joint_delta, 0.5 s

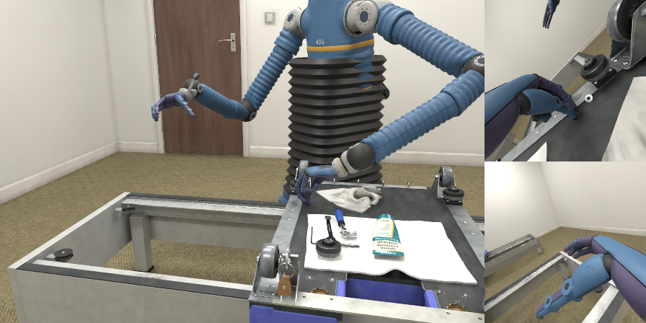R joints 34 17 -26 98 33 -42 63, 841 -1 278, 25 85 -47, 97 -24 9, 116, tips 15 -27 139, 23 111 142, 6 111 142, -11 111 137. L joints 6 68 -32 98 -46 21 94, 574 478 19, 25 -25 -93, -66 66 -36, 0, tips 14 -32 144, 23 -48 142, 7 -46 141, -9 -33 66. Torso joints 234. Camera 1417 1496 517, -49 -83 -27, -86 51 -2

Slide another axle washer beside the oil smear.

L503498498500499499501500t501499500i500501500m500500500r500500500
